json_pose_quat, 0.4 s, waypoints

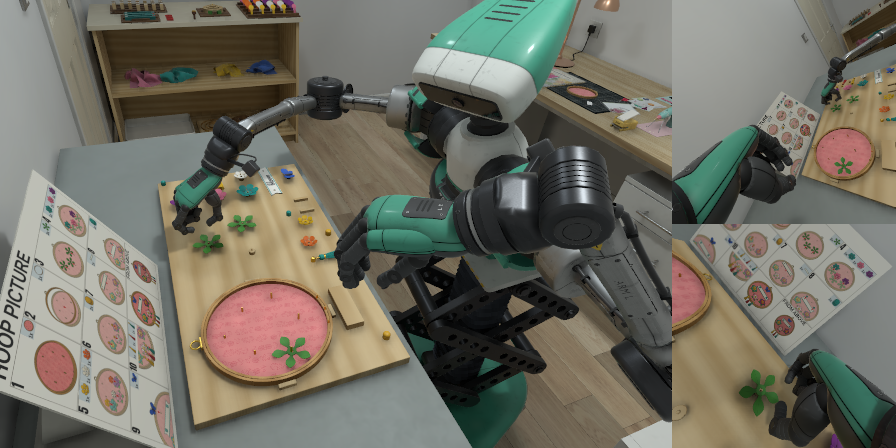R 663 -86 870, 0 0 -100, 89 45 0, 15, tips 17 26 106, 17 68 108, 6 44 74, -10 40 66, -21 39 60. L 440 382 1157, 20 -16 -97, -77 59 -26, 12, tips 15 -33 125, 21 -60 125, 4 -60 126, -12 -61 122, -28 -63 109. Base. Camera 583 724 1504, -21 -76 -61, -97 22 6
{"right": {"position": [0.663, -0.086, 0.870], "rotation": [0.000, 0.524, 0.852, 0.001], "gripper": 0.015, "thumb": [0.017, 0.026, 0.106], "index": [0.017, 0.068, 0.108], "middle": [0.006, 0.044, 0.074], "ring": [-0.010, 0.040, 0.066], "little": [-0.021, 0.039, 0.060]}, "left": {"position": [0.440, 0.382, 1.157], "rotation": [0.054, -0.439, 0.889, -0.118], "gripper": 0.012, "thumb": [0.015, -0.033, 0.125], "index": [0.021, -0.060, 0.125], "middle": [0.004, -0.060, 0.126], "ring": [-0.012, -0.061, 0.122], "little": [-0.028, -0.063, 0.109]}, "base": [0.000, 0.000, 0.000]}

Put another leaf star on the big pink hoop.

{"right": {"position": [0.662, -0.085, 0.844], "rotation": [0.001, 0.528, 0.849, 0.001], "thumb": [0.017, 0.025, 0.106]}, "left": {"index": [0.021, -0.060, 0.126], "little": [-0.027, -0.063, 0.109]}}
